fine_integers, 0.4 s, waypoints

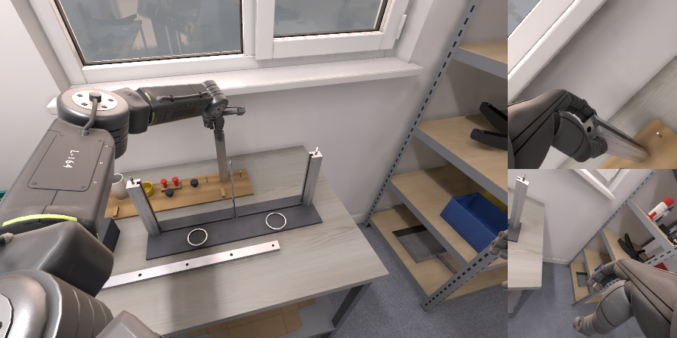R 489 -187 300, 1 2 -100, 100 9 1, 46, tips 12 10 105, 20 69 106, 5 69 106, -8 34 56, -18 33 50. L 644 505 212, 0 0 -100, -74 -67 0, 23, tips 12 -20 104, 20 -56 105, 6 -56 105, -8 -34 52, -17 -33 47. Base. Head 32 41. Camera 125 45 667, 63 40 -66, 53 -85 0
48866,-18683,30006,-21147,-23119,-315,4624,1241,983,10480,2016,6869,10551,491,6866,10574,-842,3405,5585,-1779,3264,5019,64354,50543,21188,-28709,12653,-17,2264,1233,-2038,10440,1966,-5557,10540,576,-5568,10525,-818,-3403,5180,-1732,-3337,4666,0,0,0,5600,7225

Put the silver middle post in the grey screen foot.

48872,-18674,30005,-21147,-23116,-322,4661,1237,904,10481,2016,6961,10553,487,6873,10571,-844,3418,5572,-1756,3257,5022,64321,50514,24575,-28710,12651,-18,770,1454,-4255,9754,1808,-4366,10158,513,-4564,10127,-816,-3400,4955,-1758,-3336,4502,-1,-4,-1,5598,7225
